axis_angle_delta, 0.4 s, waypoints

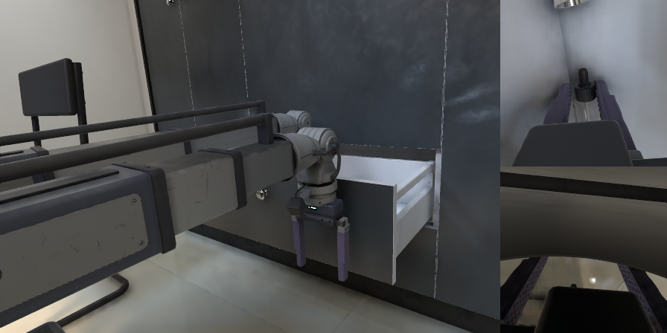R 639 -186 2, 0 0 -100, 0 -100 0, 80. L 1008 36 22, 40 -1 -92, -92 3 -40, 28. Camera 131 -504 357, 70 67 -24, 67 -74 -9

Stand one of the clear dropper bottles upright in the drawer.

left position: 0.0 0.0 0.0; gripper: 1.8
